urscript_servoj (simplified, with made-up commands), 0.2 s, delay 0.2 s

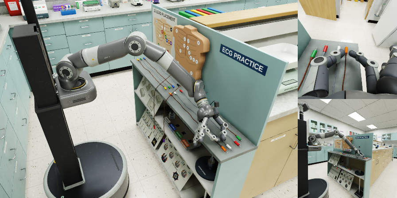R joints 29 64 -4 70 114 -57 45, 628 -585 818, -5 -87 -50, -100 1 7, 10, tips 0 -19 175, 30 121 159, 0 14 176, -30 122 159. Torso joints 681. Base. Camera 5 -1159 1580, 33 76 -56, 91 -42 -2
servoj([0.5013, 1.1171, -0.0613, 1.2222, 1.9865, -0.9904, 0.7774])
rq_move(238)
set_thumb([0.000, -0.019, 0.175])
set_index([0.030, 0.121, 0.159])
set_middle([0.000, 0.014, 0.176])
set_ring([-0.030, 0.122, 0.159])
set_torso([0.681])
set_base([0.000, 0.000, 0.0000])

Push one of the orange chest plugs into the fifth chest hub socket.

servoj([0.5344, 1.1979, -0.0687, 1.1352, 1.9690, -0.9604, 0.7586])
rq_move(228)
set_thumb([0.000, -0.021, 0.176])
set_index([0.030, 0.124, 0.156])
set_middle([0.000, 0.019, 0.178])
set_ring([-0.030, 0.124, 0.157])
